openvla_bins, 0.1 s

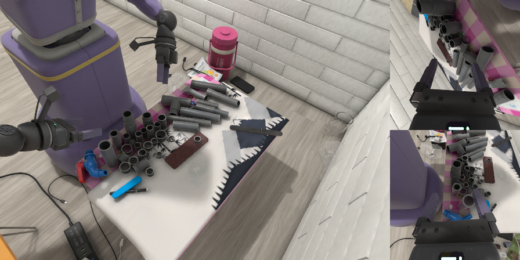R -276 -8 628, 56 -16 81, 80 36 -48, 68. L -104 -163 785, -9 99 11, 9 -10 99, 68. Camera 928, 5 -61 -79

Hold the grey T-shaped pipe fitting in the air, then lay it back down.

128 128 128 128 128 128 255 122 133 130 133 192 150 255
